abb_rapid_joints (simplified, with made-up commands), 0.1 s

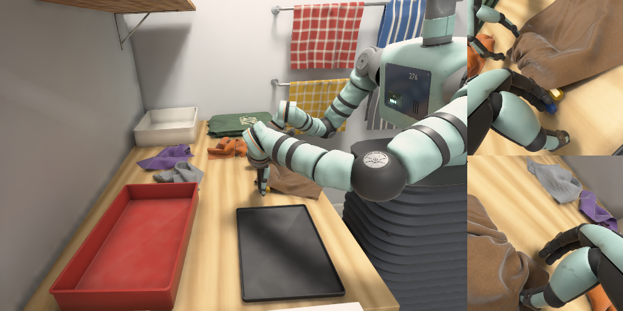R joints 25 24 -19 118 46 -110 73, 486 -169 809, 0 5 -100, 100 -5 0, 46, tips 12 9 105, 18 68 105, 4 68 106. L joints 68 31 -57 80 106 -84 -18, 507 19 811, 3 17 -99, 11 98 17, 38, tips 13 -13 105, 18 -65 106, 4 -64 105. Torso joints 210. Base. Camera 619 715 1258, -4 -90 -43, -100 6 -5
T_ROB_R: MoveAbsJ [25.5,23.8,-19.4,118.4,45.8,-110.3,73.1], v10, fine, tool0;
T_ROB_R: g_MoveTo 46.2;
T_ROB_R: Set_thumb [12.5,9.2,104.9];
T_ROB_R: Set_index [17.7,67.8,105.4];
T_ROB_R: Set_middle [3.7,68.2,105.7];
T_ROB_L: MoveAbsJ [68.4,30.6,-57.4,80.0,106.3,-83.8,-18.5], v10, fine, tool0;
T_ROB_L: g_MoveTo 38.3;
T_ROB_L: Set_thumb [13.0,-13.5,104.5];
T_ROB_L: Set_index [17.8,-65.0,105.8];
T_ROB_L: Set_middle [3.9,-63.7,105.0];
Set_torso [209.5];
Set_base [0.0,0.0,0.0];

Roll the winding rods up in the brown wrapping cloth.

T_ROB_R: MoveAbsJ [25.1,24.1,-20.2,117.0,44.2,-107.6,72.2], v80, fine, tool0;
T_ROB_R: g_MoveTo 45.6;
T_ROB_R: Set_thumb [12.5,10.2,104.9];
T_ROB_R: Set_index [17.7,68.8,105.4];
T_ROB_R: Set_middle [3.7,69.2,105.7];
T_ROB_L: MoveAbsJ [68.4,30.4,-57.7,79.5,106.0,-83.9,-18.5], v30, fine, tool0;
T_ROB_L: g_MoveTo 41.6;
T_ROB_L: Set_thumb [12.9,-13.8,104.5];
T_ROB_L: Set_index [17.2,-63.9,105.9];
T_ROB_L: Set_middle [3.9,-71.7,107.0];
Set_base [-0.3,0.0,0.0];
